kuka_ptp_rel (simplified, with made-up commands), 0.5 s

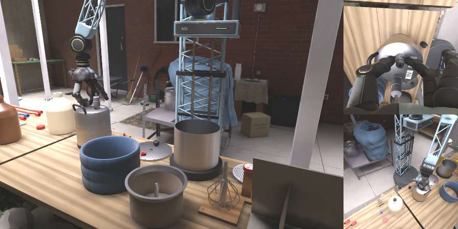R joints 31 66 -17 96 38 25 116, 542 -462 226, -1 0 -100, -98 17 1, 23, tips 0 -26 175, 30 109 168, 0 20 177, -30 109 169. Torso joints 822. Camera 1492 297 507, -91 -29 -29, -31 95 1

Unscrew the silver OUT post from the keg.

PTP_REL {A1 6.83, A2 -1.14, A3 9.00, A4 -0.25, A5 -20.31, A6 -2.70, A7 -36.14}
GRIP(8.2)
SET_thumb({thumb_x 0.0, thumb_y -8.7, thumb_z 2.8})
SET_index({index_x 0.0, index_y -2.6, index_z 2.0})
SET_middle({middle_x 0.0, middle_y 10.1, middle_z 4.0})
SET_ring({ring_x 0.0, ring_y -1.8, ring_z 1.3})
